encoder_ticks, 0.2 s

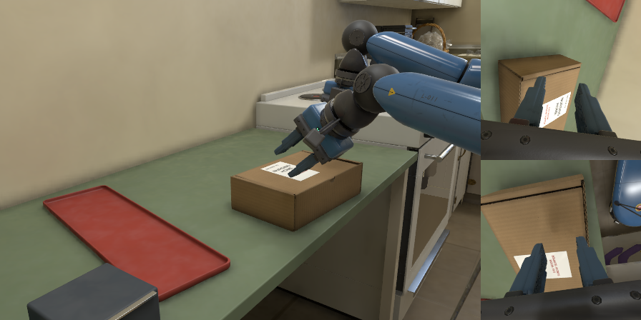R joints -24 10 102 3 -102 -71, 478 -26 932, 13 12 -99, -99 -10 -14, 41. L joints -14 -27 124 -19 -52 -65, 426 187 934, 74 8 -67, 66 7 75, 40. Torso joints 756. Base. Camera -91 750 1172, 73 -62 -30, -65 -76 -2
1775,2157,3211,2084,882,1236,41,1890,1739,3462,1835,1455,1310,40,756,0,0,2048

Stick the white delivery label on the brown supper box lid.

1850,2101,3312,2105,868,1169,60,1889,1738,3462,1834,1456,1311,40,756,0,0,2048
